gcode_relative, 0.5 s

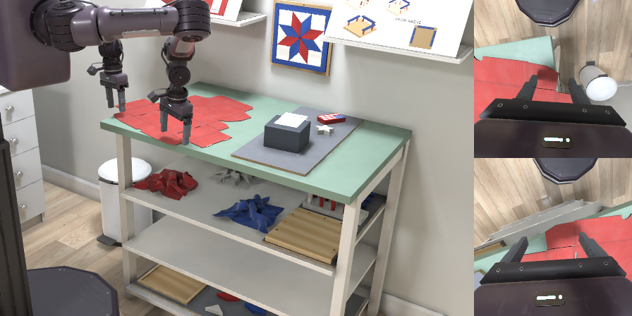R 428 -186 32, -1 9 -100, 0 100 9, 102. L 425 147 33, -1 -9 -100, -2 100 -9, 62. Base. Camera -592 -1503 730, 64 64 -42, 72 -69 4

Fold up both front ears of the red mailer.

T1 G91 G1 X1.3 Y10.3 Z-16.4 A-0.2 B0.1 C0.4 S40.2
T2 G91 G1 X1.2 Y-13.1 Z-16.3 A-0.2 B-0.1 C-0.1 S39.7
